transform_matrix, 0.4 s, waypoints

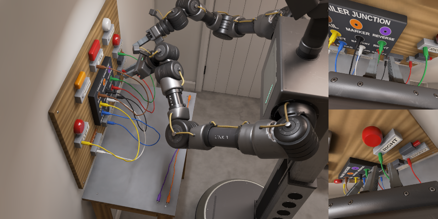R 661 -247 1212, 77 42 -49, 1 -77 -64, 23. L 659 -87 1204, 76 0 -64, 0 -100 0, 23. Base. Camera 329 861 2198, 11 -62 -78, -98 -20 1
right matrix: 0.641 0.011 0.767 0.661 -0.487 -0.767 0.418 -0.247 0.593 -0.642 -0.486 1.212; gripper: 0.023
left matrix: 0.644 0.001 0.765 0.659 -0.003 -1.000 0.004 -0.087 0.765 -0.005 -0.644 1.204; gripper: 0.023
base: 0.000 0.000 0.000

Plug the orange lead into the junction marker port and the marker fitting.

right matrix: 0.643 0.012 0.766 0.644 -0.486 -0.766 0.420 -0.256 0.592 -0.642 -0.487 1.217
left matrix: 0.645 0.002 0.764 0.640 -0.003 -1.000 0.006 -0.092 0.764 -0.006 -0.645 1.214
